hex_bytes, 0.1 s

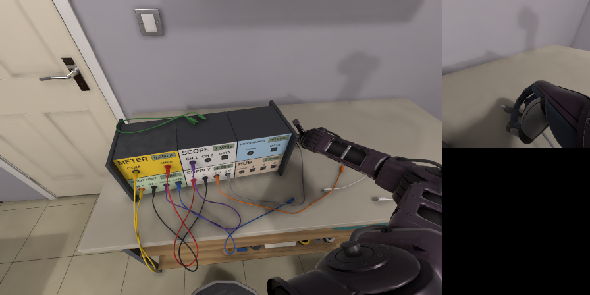R 298 528 536, -39 79 47, 82 7 56, 1, tips 15 29 90, 16 47 92, 5 37 54, -8 34 49, -18 33 44. Base. Head -22 47. Camera 1363, 0 73 68, 100 0 0

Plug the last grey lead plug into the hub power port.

78974A7698B382A878FFF80C8197F380F7E77F3800800800800800800800800800800800800800800
